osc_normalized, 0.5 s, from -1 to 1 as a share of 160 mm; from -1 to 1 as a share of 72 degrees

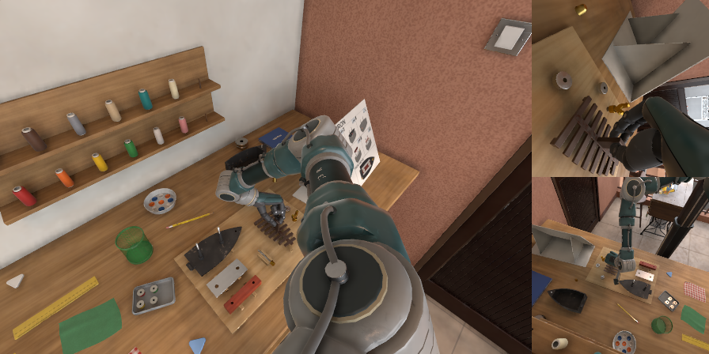R 319 -524 72, -49 16 -86, -32 -95 0, 3, tips 15 38 124, 24 55 125, 6 56 125, -10 42 56, -22 41 51. Base. Head -60 45. Camera 95 -77 777, 36 -61 -71, -86 -51 0

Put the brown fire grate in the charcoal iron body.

[0.008, -0.007, 0.436, 0.000, 0.000, 0.007, 1.00, 0.000, 0.000, 0.000, 0.000, 0.000, 0.000, 0.000, 0.000, 0.000, 0.000, 0.000, 0.000, 0.000, 0.000, 0.000, 0.000, 0.000, 0.000, 0.000, 0.000]
